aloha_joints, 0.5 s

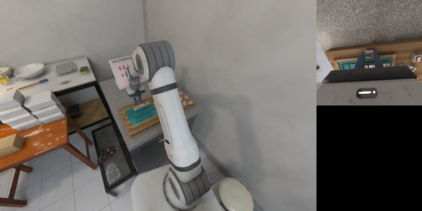R joints -9 33 95 0 51 -4, 619 90 64, 0 0 -100, 23 -97 0, 25. Torso joints 474. Base. Head -17 46. Camera 2 126 637, 66 -20 -72, -29 -96 0
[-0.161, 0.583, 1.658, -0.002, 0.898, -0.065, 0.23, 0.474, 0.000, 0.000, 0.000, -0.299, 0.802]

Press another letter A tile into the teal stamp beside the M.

[-0.190, 0.502, 1.688, 0.011, 0.950, 0.422, 0.00, 0.474, 0.000, 0.000, 0.000, -0.299, 0.802]
